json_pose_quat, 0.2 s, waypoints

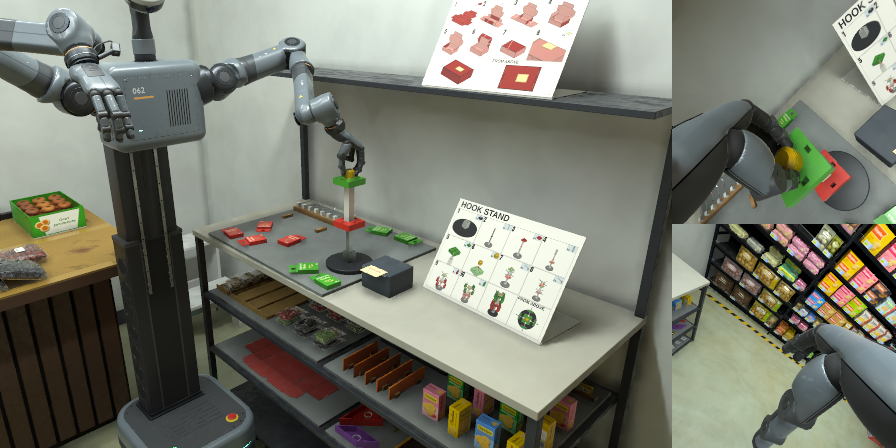R 525 -303 590, 0 0 -100, 100 0 0, 96, tips 17 -13 122, 29 106 123, 6 107 125, -18 107 121. L 439 454 341, -3 -14 -99, -17 -97 14, 25, tips 17 -26 123, 25 -68 125, 6 -67 124, -13 -40 64. Base. Camera 1685 -734 806, -69 63 -35, 67 74 -1
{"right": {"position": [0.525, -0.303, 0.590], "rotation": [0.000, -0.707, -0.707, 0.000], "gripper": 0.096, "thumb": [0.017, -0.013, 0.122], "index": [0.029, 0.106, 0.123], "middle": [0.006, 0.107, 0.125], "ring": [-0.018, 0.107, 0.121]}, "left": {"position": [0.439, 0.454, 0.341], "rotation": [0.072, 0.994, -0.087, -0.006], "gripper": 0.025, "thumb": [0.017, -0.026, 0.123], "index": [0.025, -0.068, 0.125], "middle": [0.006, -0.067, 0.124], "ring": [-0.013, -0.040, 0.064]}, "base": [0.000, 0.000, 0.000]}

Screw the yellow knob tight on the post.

{"left": {"position": [0.439, 0.453, 0.341], "rotation": [0.067, 0.870, -0.488, -0.032], "gripper": 0.010, "thumb": [0.019, -0.052, 0.114], "index": [0.024, -0.053, 0.120], "middle": [0.006, -0.055, 0.120], "ring": [-0.013, -0.040, 0.060]}}
